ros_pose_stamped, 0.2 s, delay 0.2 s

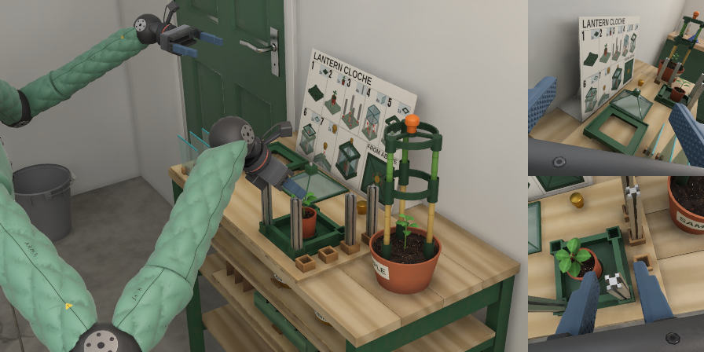R 738 -323 188, 66 14 -74, 21 -98 0, 34. L 738 359 289, 62 -78 -12, -78 -62 2, 110. Base. Camera 252 -1645 970, 27 84 -47, 95 -32 -4
right_pose: {position: {x: 0.7378, y: -0.3234, z: 0.1878}, orientation: {x: -0.927, y: -0.099, z: -0.359, w: 0.038}}
right_gripper: {position: 0.0344}
left_pose: {position: {x: 0.7376, y: 0.3595, z: 0.2888}, orientation: {x: 0.677, y: -0.316, z: 0.595, w: 0.296}}
left_gripper: {position: 0.1100}
base: {forward: 0.0000, left: 0.0000, turn_left: 0.000}

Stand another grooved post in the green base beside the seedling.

right_pose: {position: {x: 0.8147, y: -0.3387, z: 0.1709}, orientation: {x: -0.928, y: -0.099, z: -0.357, w: 0.040}}
left_pose: {position: {x: 0.7385, y: 0.3597, z: 0.2882}, orientation: {x: 0.677, y: -0.316, z: 0.595, w: 0.296}}
